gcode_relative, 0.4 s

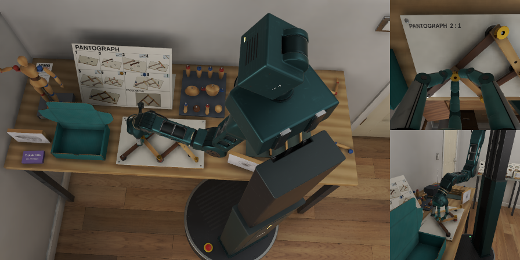R 406 267 862, 0 0 -100, -88 -47 0, 15, tips 0 -16 153, 14 8 152, -14 8 152. Base. Camera -245 355 2328, 36 -19 -92, -48 -88 0

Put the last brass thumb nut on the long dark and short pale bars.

G91 G1 X0.0 Y0.0 Z-8.0 A0.0 B0.0 C0.0 S0.6
